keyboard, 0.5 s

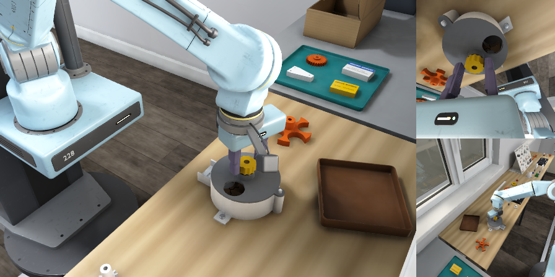R 47 440 463, 0 100 0, -84 0 -54, 40. Camera 518, 0 64 77, 100 0 0

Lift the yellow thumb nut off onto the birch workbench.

> a2 w4 e17
